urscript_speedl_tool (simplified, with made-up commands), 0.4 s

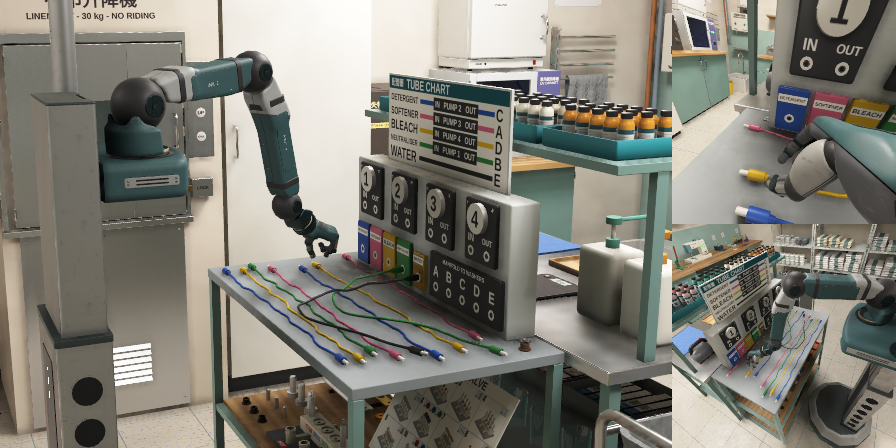R -44 657 2528, -13 84 53, 97 -1 25, 11, tips 15 29 124, 15 65 125, 7 44 74. Camera 707, 0 22 98, 100 0 0

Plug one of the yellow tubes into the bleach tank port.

speedl(in_tool([0.002, 0.000, 0.041, 0.03, 0.01, -0.01]), a=5)
rq_move(226)
set_thumb([0.000, 0.000, 0.000])
set_index([0.000, 0.000, 0.000])
set_middle([0.000, 0.000, 0.000])
